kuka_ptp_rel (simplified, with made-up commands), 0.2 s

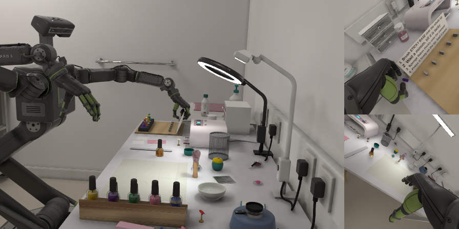R joints 44 121 -34 113 112 -57 6, 343 -477 203, 0 0 -100, 100 0 0, 96, tips 15 -12 123, 21 106 124, 4 106 125, -13 107 122, -28 104 102. L joints 92 51 -103 61 117 -47 -20, 624 344 17, -5 -14 -99, -92 39 -1, 11, tips 17 -29 107, 18 -66 108, 6 -43 74, -10 -40 66, -22 -39 60. Torso joints 240. Base. Camera 741 -1560 455, -9 97 -21, 100 9 3

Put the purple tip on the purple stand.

L: PTP_REL {A1 0.83, A2 -1.17, A3 -2.59, A4 -1.25, A5 2.43, A6 1.04, A7 -1.13}
L: GRIP(10.9)
